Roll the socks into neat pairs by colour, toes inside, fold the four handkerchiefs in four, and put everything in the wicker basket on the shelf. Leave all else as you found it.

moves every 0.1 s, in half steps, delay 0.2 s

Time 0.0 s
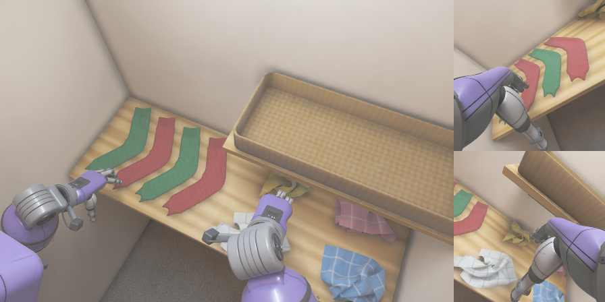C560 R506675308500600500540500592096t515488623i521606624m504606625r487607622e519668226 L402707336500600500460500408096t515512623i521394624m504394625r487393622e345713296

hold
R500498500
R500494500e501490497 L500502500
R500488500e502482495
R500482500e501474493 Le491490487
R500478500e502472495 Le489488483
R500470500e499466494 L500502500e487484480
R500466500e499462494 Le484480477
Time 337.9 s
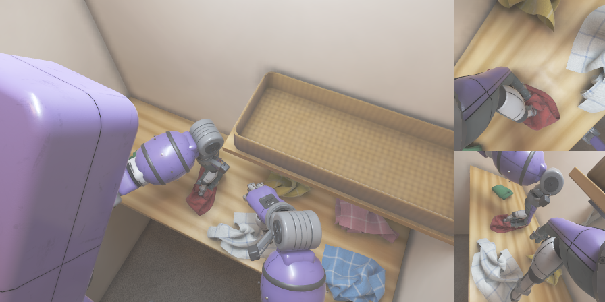C560 R504693318500600500459500591096t515488623i521606624m504607625r487607622e511687237 L466725348453572449451431447000t516460624i520443625m503448626r488452622e411672325

L499502498520500482500t500501500i502501500m500495499r500492500
L499502498518500483500t498504500i504501500m499494499r500492500
R500500500 L500502500518500483500t498504501i502501500
L500502500520500479500t498504500i501500500m500496500r500496500
L497502499522498478500t499504500i501498500m500497500r500496500
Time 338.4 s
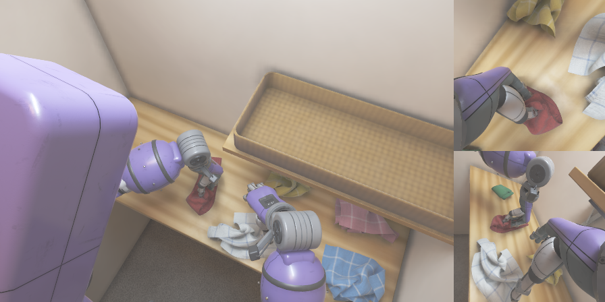C560 R504693318500600500459500591096t515488623i521606624m504607625r487607622e511686237 L466726349467587464441451436007t515464624i521442626m504442625r488443622e398676323

L497502499524498477500t499504500
L499502498524500477500i499497500r500497500
L499502498525500479500t500501500m500499500
L499502498523500480500t501501500i499497500m500497500r500497500
L502502499516500484500t501502500i500497500m500497500r500497500
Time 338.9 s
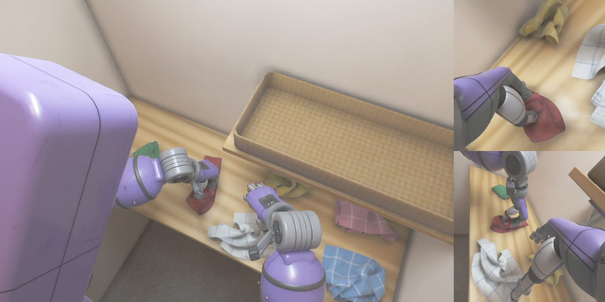C560 R504693318500600500459500591096t515488623i521606624m504607625r487607622e511686237 L466727349485597483434478428015t514469625i521439626m504439625r488439622e386680317

L502500503508500491500
L505500504506500494500t500504500i500496500m500496500r500496500
L505500504507500496500t500502500i500498500m500498500r500498500
L504502502504500495500t500505500i500495500m500495500r500495500
L502500503504500495500t500502500i500498500m500498500r500498500
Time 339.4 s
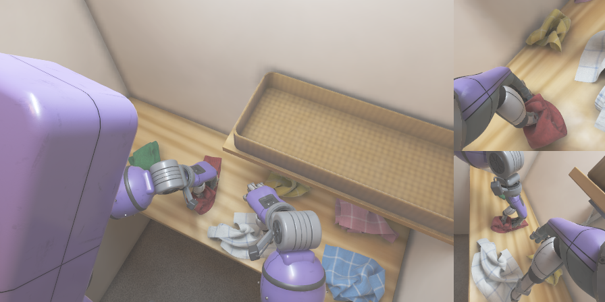C560 R504693318500600500459500591096t515488623i521606624m504607625r487607622e511686237 L468727350494600493433491426023t515472625i521434626m504434625r488434622e382682313

L503500505504500495500t500506500i500494500m500494500r500494500
L503498505506500494500t500501500i500499500m500498500r500498500
L502490503508500493500t500505500i500495500m500495500r500495500
L501480502509500492500t500501500i500499500m500499500r500499500e487496501
L504474502509500492500t500504500i500496500m500496500r500496500
